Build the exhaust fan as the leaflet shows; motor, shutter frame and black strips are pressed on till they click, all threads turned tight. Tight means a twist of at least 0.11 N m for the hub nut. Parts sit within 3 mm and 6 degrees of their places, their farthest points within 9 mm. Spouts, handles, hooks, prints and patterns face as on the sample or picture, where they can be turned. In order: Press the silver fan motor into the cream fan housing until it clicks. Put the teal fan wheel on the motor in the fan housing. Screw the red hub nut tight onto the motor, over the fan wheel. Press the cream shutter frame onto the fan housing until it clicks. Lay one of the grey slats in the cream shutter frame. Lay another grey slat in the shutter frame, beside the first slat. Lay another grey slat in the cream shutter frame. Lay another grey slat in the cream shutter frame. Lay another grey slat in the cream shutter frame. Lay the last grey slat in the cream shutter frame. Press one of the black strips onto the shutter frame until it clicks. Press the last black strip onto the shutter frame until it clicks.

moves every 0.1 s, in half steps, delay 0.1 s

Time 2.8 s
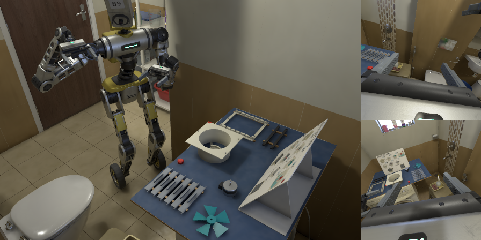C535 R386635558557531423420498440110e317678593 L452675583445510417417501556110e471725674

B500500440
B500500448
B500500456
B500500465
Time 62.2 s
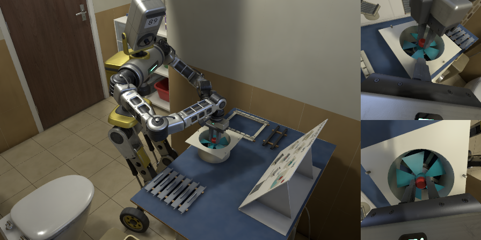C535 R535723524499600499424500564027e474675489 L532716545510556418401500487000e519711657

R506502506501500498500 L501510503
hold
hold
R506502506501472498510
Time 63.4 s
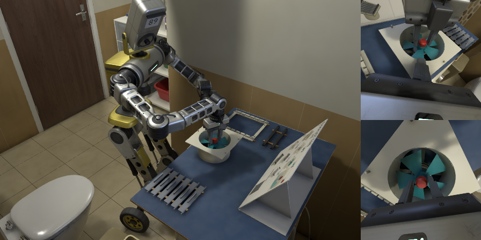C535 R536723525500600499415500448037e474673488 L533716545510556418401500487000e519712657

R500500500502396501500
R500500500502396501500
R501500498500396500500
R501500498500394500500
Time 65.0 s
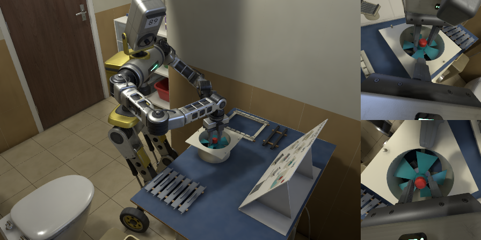C535 R536723525500600500584500554037e474667487 L533716545510556418401500487000e520712657

R501500498500394500500
R500502500500396500500
R502502501499396502500
R502500501499396502500
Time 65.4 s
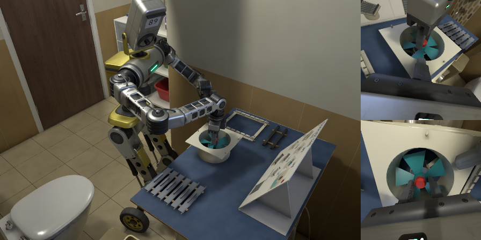C535 R535723525500600500521500598037e474666487 L533716545510556418401500487000e520712657

R500500500500402500500
R500500500500438500500
R501500498500478500500
hold
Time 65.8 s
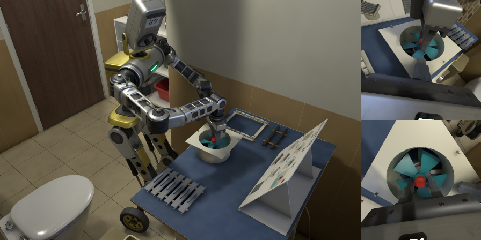C535 R535723525500600499466501594037e474665487 L533716545510556418401500487000e520712657

hold
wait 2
R498500499
hold
R499500497
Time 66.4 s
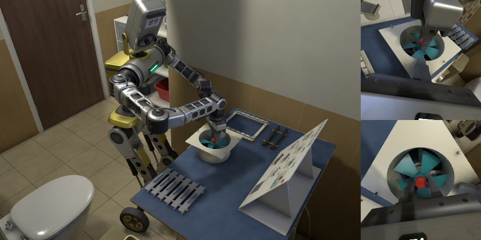C535 R535723525500600499465501594037e474665487 L533716545510556418401500487000e520712657

hold
hold
hold
R500502500500526500486
R500502500500556500500
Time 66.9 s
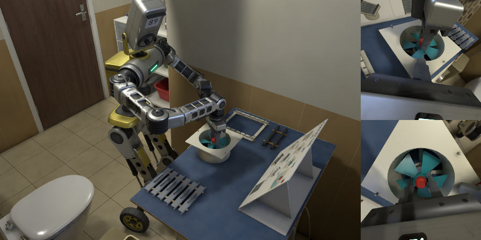C535 R535723525500600499465501594037e474665487 L533716545510556418401500487000e520712657

R500500500500580500500
R500500500500596500500
R500500500500602500500
R500500500500604500500
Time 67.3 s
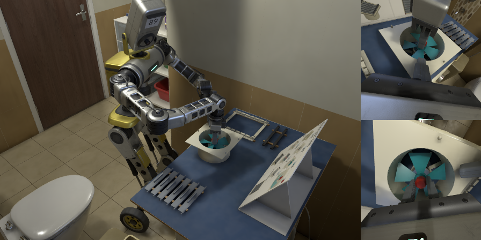C535 R535723525500600499510501599027e474666487 L533716545510556418401500487000e520712657

R501500498501606498500
R501500498501606498500
R501500498500604500500
R501500498500604500500
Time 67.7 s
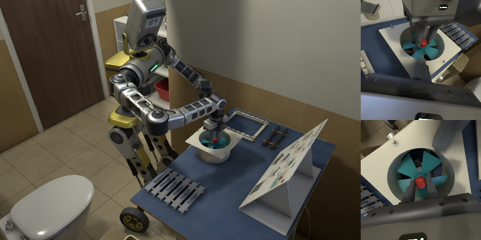C535 R535723525500600500584500555027e474667487 L533716545510556418401500487000e520712657

R501500498500606500500
R501500498498606499500
R501500498498606499500e498498499
R501500498500604500500
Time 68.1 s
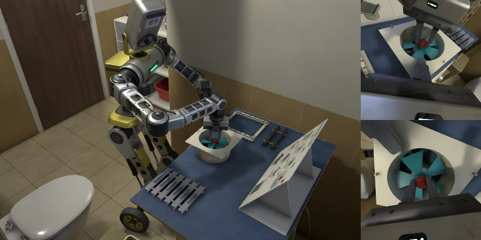C535 R535723525500600500598500479027e474669487 L533716545510556418401500487000e520712657

R500500500499604497500
R500500500498606499500
R500500500500606500500
R500500500500604500500
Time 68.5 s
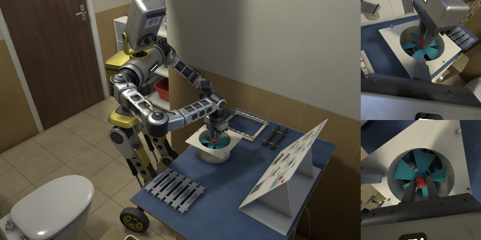C535 R535723525500600500554500416027e474669487 L533716545510556418401500487000e519711657

R500500500500604500500
R500500500500606500500
R500500500500606500500
R500500500500604500500
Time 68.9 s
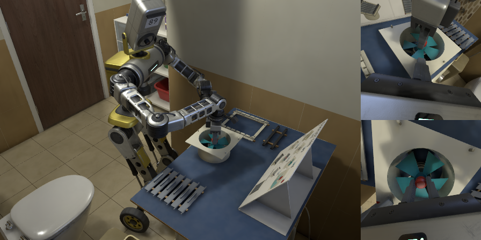C535 R535723525500600500478500402027e474671487 L533716545510556418401500487000e519711657

R500500500500604500500
R500500500500604500500
R500500500500606500500
R500500500500606500500
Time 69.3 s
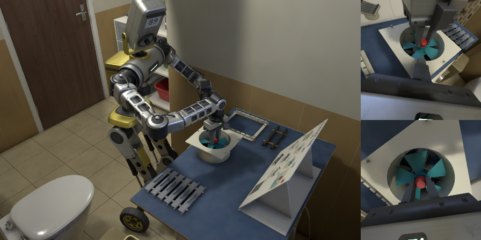C535 R535723525500600500415500447027e473673488 L533716545510556418401500487000e519711657

R500500500500604500500
R500500500500604500500
R500500500500606500500e502500501
R500500500500598500500
